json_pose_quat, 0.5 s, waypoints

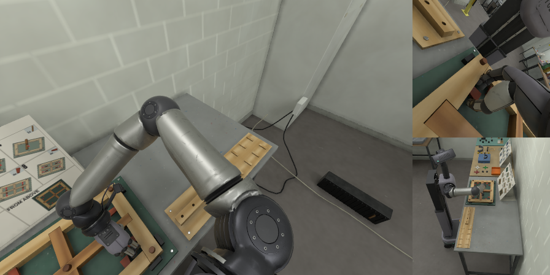R 333 -17 22, -1 -3 -100, -99 11 1, 32, tips 13 17 105, 20 62 105, 5 61 105, -9 35 52. Base. Head -56 48. Camera 95 -66 589, 37 -56 -74, -83 -56 0
{"arm": {"position": [0.333, -0.017, 0.022], "rotation": [0.012, 0.667, -0.745, 0.007], "gripper": 0.032, "thumb": [0.013, 0.017, 0.105], "index": [0.020, 0.062, 0.105], "middle": [0.005, 0.061, 0.105], "ring": [-0.009, 0.035, 0.052]}, "base": [0.000, 0.000, 0.000], "head": [-0.981, 0.839]}

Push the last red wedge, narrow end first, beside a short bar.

{"arm": {"position": [0.332, -0.016, 0.056], "gripper": 0.033, "thumb": [0.013, 0.018, 0.105], "index": [0.021, 0.065, 0.105], "middle": [0.005, 0.062, 0.106], "ring": [-0.009, 0.034, 0.056]}}
